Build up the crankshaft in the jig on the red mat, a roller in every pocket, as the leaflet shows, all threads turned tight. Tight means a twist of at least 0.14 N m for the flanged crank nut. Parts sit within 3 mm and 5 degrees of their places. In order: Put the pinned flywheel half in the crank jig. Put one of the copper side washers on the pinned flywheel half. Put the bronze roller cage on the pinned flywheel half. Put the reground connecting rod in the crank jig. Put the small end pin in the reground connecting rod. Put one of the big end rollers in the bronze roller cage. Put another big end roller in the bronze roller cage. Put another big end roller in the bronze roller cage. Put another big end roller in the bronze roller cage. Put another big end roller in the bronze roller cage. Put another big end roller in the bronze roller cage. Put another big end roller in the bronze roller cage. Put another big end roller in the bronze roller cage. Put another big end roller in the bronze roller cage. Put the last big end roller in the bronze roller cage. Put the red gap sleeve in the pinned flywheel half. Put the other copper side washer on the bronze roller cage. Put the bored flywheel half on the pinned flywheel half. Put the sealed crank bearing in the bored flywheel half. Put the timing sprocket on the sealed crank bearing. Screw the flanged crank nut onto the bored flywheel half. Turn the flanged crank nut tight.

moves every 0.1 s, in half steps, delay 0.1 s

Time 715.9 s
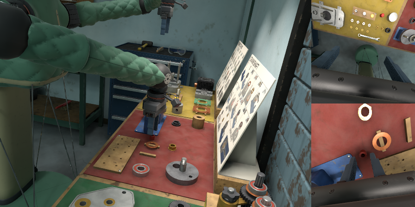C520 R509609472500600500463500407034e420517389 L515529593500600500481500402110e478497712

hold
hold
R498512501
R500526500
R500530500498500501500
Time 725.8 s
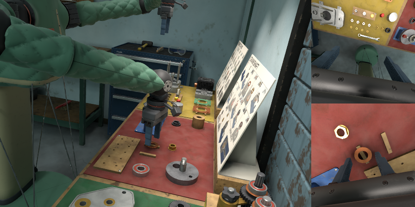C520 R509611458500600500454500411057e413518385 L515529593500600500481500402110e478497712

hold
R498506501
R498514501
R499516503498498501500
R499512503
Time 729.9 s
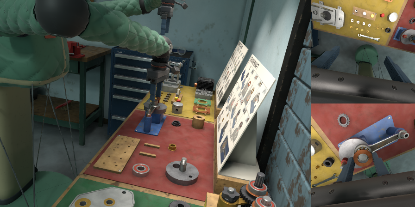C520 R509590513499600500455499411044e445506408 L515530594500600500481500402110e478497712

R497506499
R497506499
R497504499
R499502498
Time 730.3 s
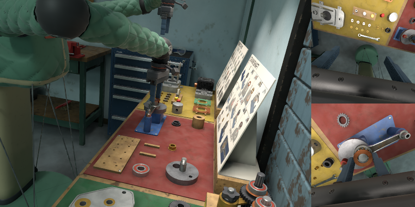C520 R509592513499600500455499411044e445507408 L515530594500600500481500402110e478497712

hold
R496498500
R495498498
R498498496
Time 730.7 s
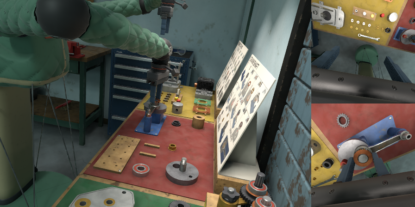C520 R509592513499600500455499411044e445507408 L515530594500600500481500402110e478497712

R499500498
R496500502
hold
R497498499
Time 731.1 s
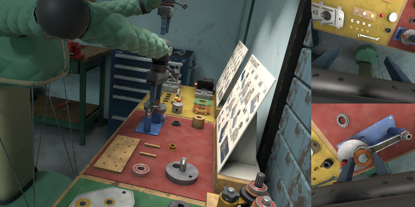C520 R509593513499600500455499411044e445507408 L515530594500600500481500402110e478497712

R499500498
R499504498
R497506499
R497508499
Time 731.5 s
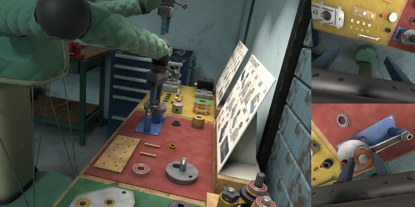C520 R509593512499600500455499411044e445508408 L515530594500600500481500402110e478497712

R497508499
R497508499
R497506499
hold
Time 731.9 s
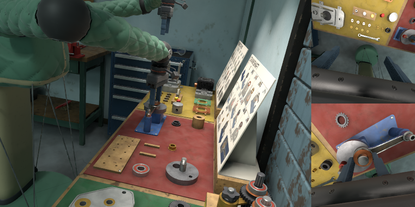C520 R509595513499600500455499411044e446509408 L515530594500600500481500402110e478497712

hold
hold
R497496499500500500512
hold
hold
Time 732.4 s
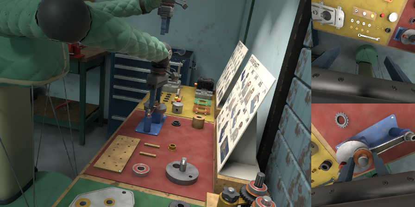C520 R509596513499600500455499411054e446509408 L515530594500600500481500402110e478497712

hold
R498484494
R500462489499502498500
R504448468499510498484e481478486
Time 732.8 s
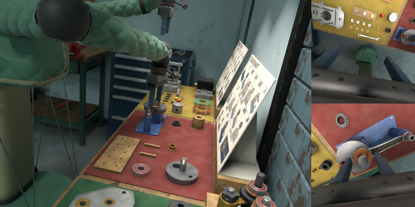C520 R510593512500600499454499411056e445507407 L515530594500600500481500402110e478497712

R510446440500520500500e469480476
R518460408502532499500e452492462
R524480386502542499500e445504456
R526498375500548500500e449512460
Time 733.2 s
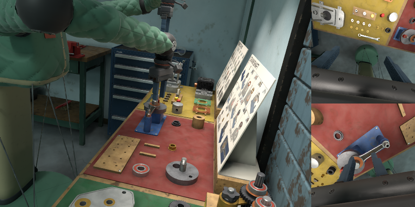C520 R514585495500600500437500423040e434504399 L515529594500600500481500402110e478497712

R527504372500552500500e454512467
R529508371500556500500
R529508371500556500500
R527508372497556499500
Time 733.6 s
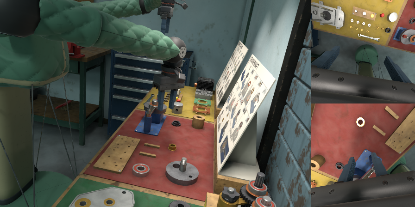C520 R520586472500600501414500448040e425506393 L515530593500600500481500402110e478497712

R526508375497556499500e473514483
R527508372499556498500e477510486
R528508374500554500500e485510491
R526512383498548501500e494512496
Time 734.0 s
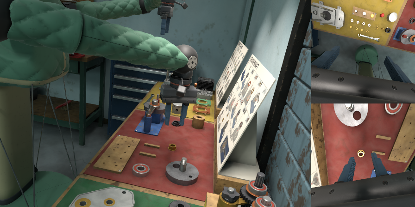C520 R527589442500600501400500490040e415508386 L515529593500600500481500402110e478497712

R526516390497544499500
R521520409499534498500
R515524431499526498500
R509528453498518501500
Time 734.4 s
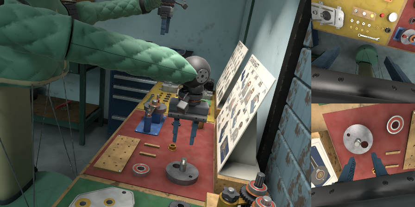C520 R531593424500600501401500515040e413511385 L515529593500600500481500402110e478497712

R505528474
R501518491499502498500
R500506500
R499498503
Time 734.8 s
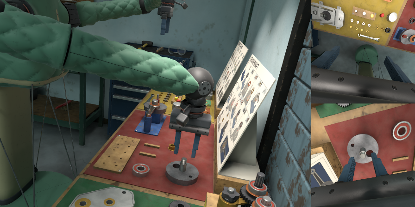C520 R532599418500600500402500521040e413513385 L515529593500600500481500402110e478497712

hold
hold
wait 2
R500496504
hold
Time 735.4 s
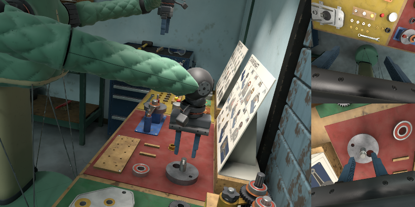C520 R533599419500600500402500521040e413514385 L515529593500600500481500402110e478497712

hold
hold
R499514503
R500534504
R497546503499502503500e529516514
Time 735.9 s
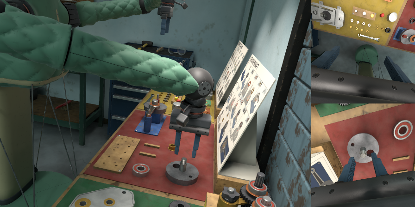C520 R533601419500600500402500521040e414515385 L515529593500600500481500402110e478497712

R499544503
R499536503500500500500
R496528502
R496512502
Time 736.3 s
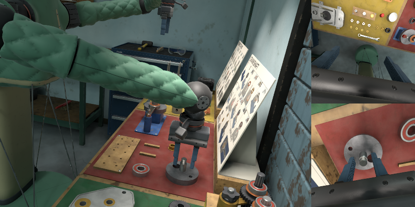C520 R533609419499600500402499521040e416517386 L515530593500600500481500402110e478497712

R496502502500500500460
hold
hold
hold
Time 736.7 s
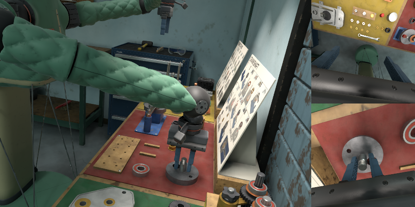C520 R533612419500600500402500521020e416518386 L515529593500600500481500402110e478497712

R499494503
R498480505
R498460510500498500500
R494436528500484500500
R489420552499468498500
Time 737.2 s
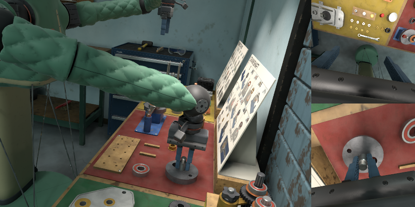C520 R533608420499600500402499520020e415516386 L515530593500600500481500402110e478497712

R484422576499454498500e517476510
R481432590500446500500e526476515
R481450595500442500500e531482518
R481462595500440500500e536490520
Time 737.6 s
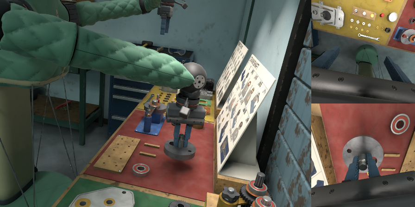C520 R529596436499600500401499486020e416511387 L515529593500600500481500402110e478497712

R482466594500438500500e536492520
R481468595500436500500e540490523
R479468595500434500500e540492523
R479468591500436500500e540496523
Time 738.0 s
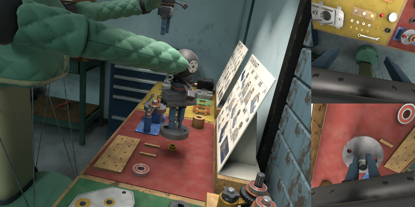C520 R525591454499600500417499444020e420508389 L515530593500600500481500402110e478497712

R480468593500436500500e543492526
R480468593500436500500e547488530
R481468590500436500500e548488532
R481468590500436500500e548492532
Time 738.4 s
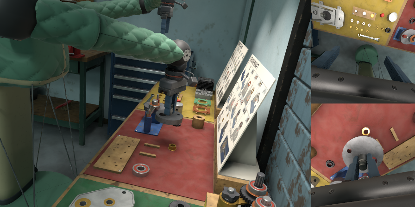C520 R521586473499600499452499412020e427506394 L515530593500600500481500402110e478497712

R479470591499436498500e549494534
R479470595501436497500e553494539
R478468598502436499500e554492541
R479468595500440500500e554492543
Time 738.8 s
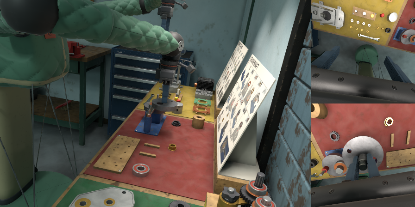C520 R517582492500600500496500400020e435503400 L515529593500600500481500402110e478497712

R478474593500444500500e556494546
R479480591500448500500e557496550
R481492579500458500500e551500544
R484502565500468500500e544506538
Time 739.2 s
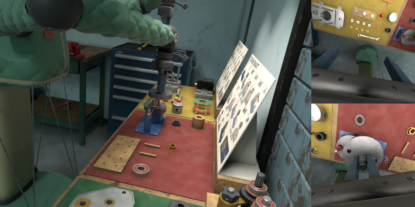C520 R513579509500600500531499405020e442502407 L515530594500600500481500402110e478497712

R489510537500480500500e530512526
R492512518e519516514
R495508504502498499500e513516510
Re507506506
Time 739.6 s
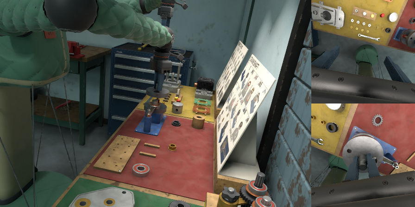C520 R511582519500600499547499412020e448503412 L515530594500600500481500402110e478497712

hold
hold
hold
R497490499
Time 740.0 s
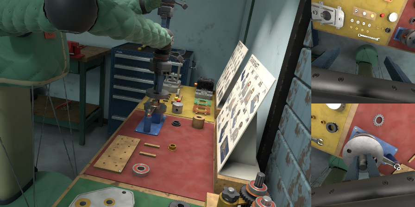C520 R511583519500600500547500412020e448503412 L515529594500600500481500402110e478497712

R497490497
R496490495
hold
hold
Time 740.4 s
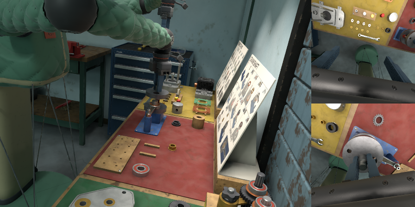C520 R511583519500600500547500412020e448503412 L515530594500600500481500402110e478497712

hold
R497492499
R497492497
R496494495500498500500
R496496495
R497500497
R497500499
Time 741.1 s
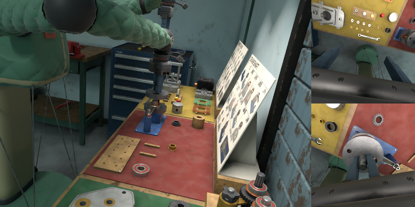C520 R511583518500600500548500412020e448504411 L515530594500600500481500402110e478497712

R496502500
R496502500
R497502499
R497500499
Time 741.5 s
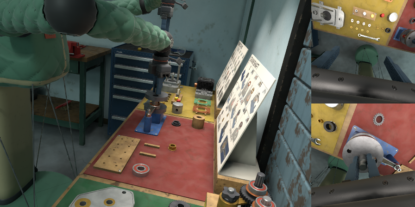C520 R510586519500600500548500412020e448505411 L515530594500600500481500402110e478497712

R497500499
R497500499
R497500499
R497500499
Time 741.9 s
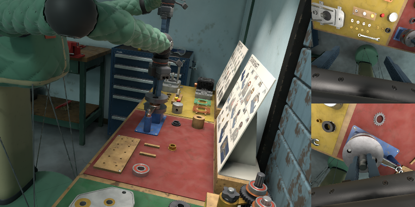C520 R511588519500600500547500412020e449506411 L515530594500600500481500402110e478497712

R497500499
R497500499
R497500499
R497498499
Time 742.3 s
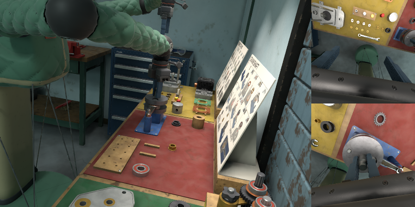C520 R511590519500600500548500412020e449507411 L515530594500600500481500402110e478497712

hold
hold
R497500499500500500511
hold
hold
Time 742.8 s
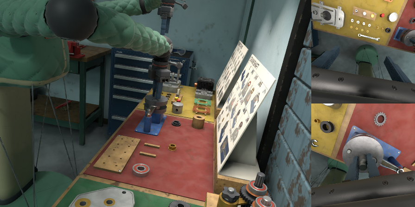C520 R511590519500600500548500412025e449508411 L515529594500600500481500402110e478497712

hold
R497484499
R497458497
R495436493e496474502
